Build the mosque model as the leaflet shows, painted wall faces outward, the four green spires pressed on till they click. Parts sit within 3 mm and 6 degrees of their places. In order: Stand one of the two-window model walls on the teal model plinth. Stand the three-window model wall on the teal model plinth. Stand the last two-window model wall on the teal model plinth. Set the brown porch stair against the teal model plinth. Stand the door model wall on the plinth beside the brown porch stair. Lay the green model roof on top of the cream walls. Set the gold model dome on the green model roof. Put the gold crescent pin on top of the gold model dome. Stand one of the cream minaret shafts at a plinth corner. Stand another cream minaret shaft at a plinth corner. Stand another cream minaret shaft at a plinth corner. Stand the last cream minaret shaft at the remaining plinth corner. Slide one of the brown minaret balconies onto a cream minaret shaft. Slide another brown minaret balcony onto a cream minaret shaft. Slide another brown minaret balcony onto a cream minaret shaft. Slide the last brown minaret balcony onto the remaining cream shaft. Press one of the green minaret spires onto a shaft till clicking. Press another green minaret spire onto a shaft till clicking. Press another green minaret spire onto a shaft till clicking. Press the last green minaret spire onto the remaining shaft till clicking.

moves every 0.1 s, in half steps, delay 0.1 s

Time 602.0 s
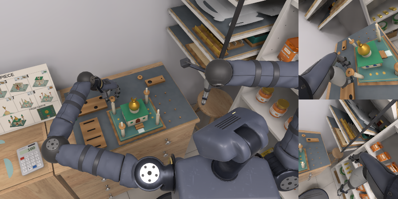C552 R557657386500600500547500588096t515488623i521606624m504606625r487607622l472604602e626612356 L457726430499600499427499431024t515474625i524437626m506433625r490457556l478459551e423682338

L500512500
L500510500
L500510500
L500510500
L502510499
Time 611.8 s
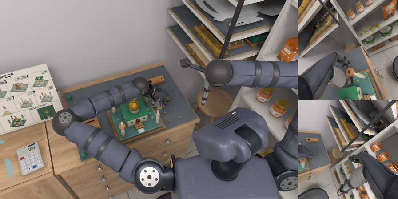C552 R557657386500600500547500588096t515488623i521606624m504606625r487607622l472604602e626612356 L516722414498600499417498445026t515475624i523434625m506433625r490458556l478458551e431668356

hold
L500500500
hold
hold
L498500501501502497500
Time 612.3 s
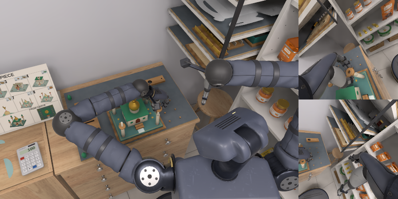C552 R557657386500600500547500588096t515488623i521606624m504606625r487607622l472604602e626612356 L516723414498600499417498445026t515475624i523434625m506433625r490458556l478458551e431668356

L497504499
L497508499501500497500
L500510500
L500510500
L500510500
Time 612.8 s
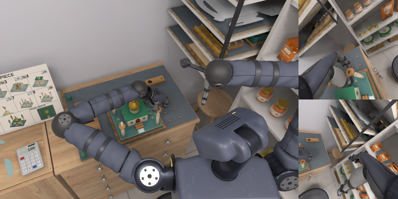C552 R557657386500600500547500588096t515488623i521606624m504606625r487607622l472604602e626612356 L516725414500600500416499445026t515475624i523434625m506433625r490458556l478458551e431670356

L500510500
L500512500
L500512500
L500512500
L502512499
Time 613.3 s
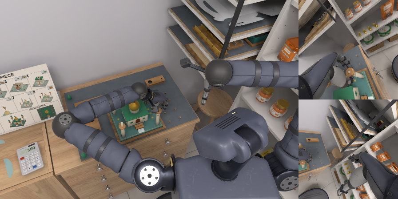C552 R557657386500600500547500588096t515488623i521606624m504606625r487607622l472604602e626612356 L516729414499600500416499445026t515475624i523434625m506433625r490458556l478458551e431671356

L502510499
L500510500
L498512501
L500512500
L500510500
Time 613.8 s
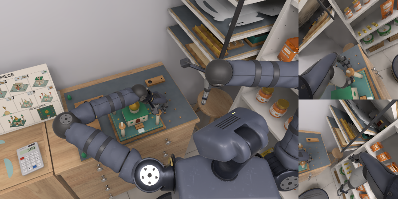C552 R557657386500600500547500588096t515488623i521606624m504606625r487607622l472604602e626612356 L516731414499600500416499445026t515475624i523434625m506433625r490458556l478458551e431672357

L500510500
L500510500
L500512500
L499510498
hold
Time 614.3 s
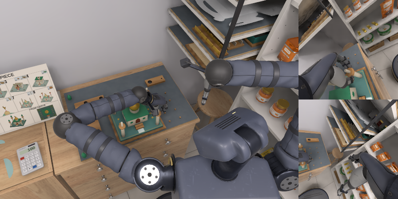C552 R557657386500600500547500588096t515488623i521606624m504606625r487607622l472604602e626612356 L516735414499600500416499445026t515475624i523434625m506433625r490458556l478458551e431673357

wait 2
Lt501496500i500502500m500503500
Lt500499500i500501500m500501500
Lt500501500i500499500m500499500
Lt500502500i500497500m500497500
Lt500503500i500496500m500496500
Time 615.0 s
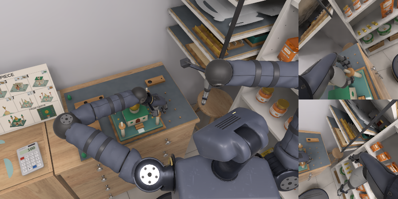C552 R557657386500600500547500588096t515488623i521606624m504606625r487607622l472604602e626612356 L515735414499600500416499445029t515477624i524433625m507432625r490458556l478458551e430673357

Lt500505500i500493500m500494500r500501502l500501501
Lt500503500r500501504l500501503
Lt500502500i500496500m500497500l500501503
Lr500501506l501501506
Lm500499500
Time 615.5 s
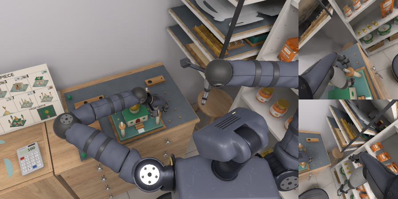C552 R557657386500600500547500588096t515488623i521606624m504606625r487607622l472604602e626612356 L515735414499600500416499445040t515480624i524426625m507426625r490459561l478460555e430673357

L500492500r500500504l501501504
L500474500r500500502l500500502e500486496
L495454509t500498500i500501500m500501500r500500502l500500501e502478495
L484434523t501494500i500503500m500503500r500500499l500500499
L471434541t500499500i500501500m499500500r500500501l500501500
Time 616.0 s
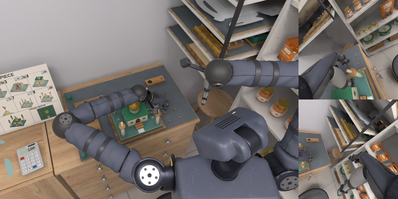C552 R557657386500600500547500588096t515488623i521606624m504606625r487607622l472604602e626612356 L514725416499600500416499445037t515478624i524427625m507426625r490460565l479461559e431670356

L452454563502500499500t500496500i500502500m500502500r500500499l501500500
L440476578t500501500r500500501l500500501
L433494583501500497500t500497500
L430504580t500501500e509506518
L426506573502500499500
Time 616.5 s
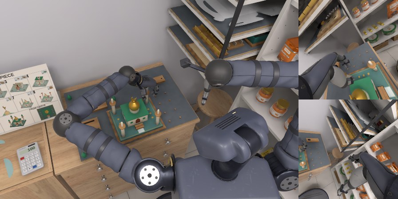C552 R557657386500600500547500588096t515488623i521606624m504606625r487607622l472604602e626612356 L500719434501600500416501445032t515476624i524429625m507428625r490460566l478461560e432671359

L420504565
L411506556502500499500
L405508548
L402508540504498498500e502514508
L404512535e503510507
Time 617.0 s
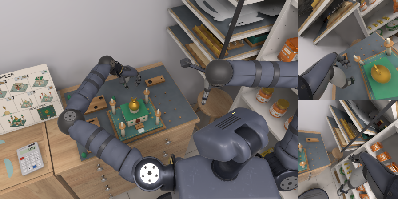C552 R557657386500600500547500588096t515488623i521606624m504606625r487607622l472604602e626612356 L473721450503600502416504445034t515477624i524429625m507428625r490460566l478461560e433675362

L403522529502500499500e507514514
L415540525e510524522
L436568519e510532520
L461586512500500500500e508536516
L482592504e504536509
